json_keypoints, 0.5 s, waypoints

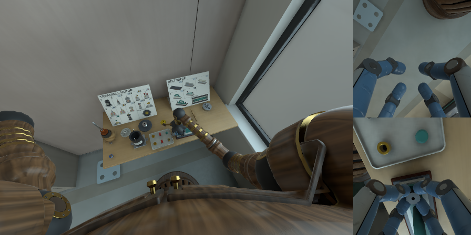R 518 -102 874, 0 1 -100, 60 -80 -1, 20, tips 0 -18 177, 20 -3 179, 1 21 178, -19 1 178. L -8 594 1174, 0 0 -100, 0 -100 0, 40, tips 0 30 179, 30 0 179, 0 -29 179, -30 0 179. Base. Head -10 58. Camera 102 -9 1799, 52 -10 -85, -18 -98 0
{"right": {"points": [518.0, -102.8, 993.9, 505.8, -86.2, 874.0, 530.0, -118.0, 873.8], "thumb": [0.0, -18.1, 177.3], "index": [19.8, -3.4, 178.6], "middle": [1.0, 21.5, 177.7], "ring": [-18.5, 0.8, 178.1]}, "left": {"points": [-7.8, 594.6, 1294.0, -7.7, 564.5, 1174.1, -7.5, 624.0, 1173.9], "thumb": [0.0, 29.8, 179.1], "index": [29.6, 0.0, 178.7], "middle": [0.0, -29.3, 178.7], "ring": [-29.6, 0.1, 178.6]}, "base": [0.0, 0.0, 0.000], "head": [-0.182, 1.013]}

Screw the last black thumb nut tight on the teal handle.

{"right": {"points": [518.1, -102.5, 992.0, 512.4, -94.5, 872.0, 523.0, -111.5, 872.1], "thumb": [0.0, -5.2, 169.8], "index": [-3.1, 3.2, 165.1], "middle": [-1.2, -0.5, 165.9], "ring": [3.5, -1.5, 165.6]}, "left": {"points": [-8.1, 594.7, 1293.9, -8.0, 564.3, 1174.0, -7.8, 624.3, 1173.8], "thumb": [0.0, 29.9, 179.3], "index": [29.8, 0.0, 178.6], "middle": [0.0, -29.6, 178.7], "ring": [-29.8, 0.0, 178.5]}}
